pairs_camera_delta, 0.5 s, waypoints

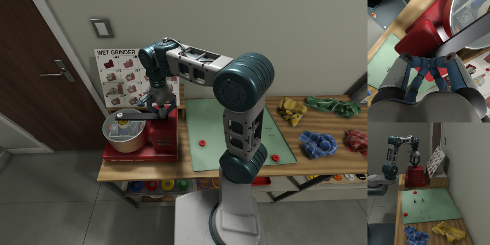R -91 -43 679, 0 62 79, -15 -78 61, 6, tips 0 -13 154, 12 0 153, 0 12 154, -13 0 154. Base. Camera 776, 0 -62 -79

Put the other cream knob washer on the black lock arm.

position x=-1 y=+1 z=+0 grip=+29 thumb thumb_x=+0 thumb_y=-15 thumb_z=+3 index index_x=+16 index_y=+0 index_z=+4 middle middle_x=+0 middle_y=+17 middle_z=+3 ring ring_x=-16 ring_y=+0 ring_z=+3 | base forward=+0 left=+0 turn_left=+0.0
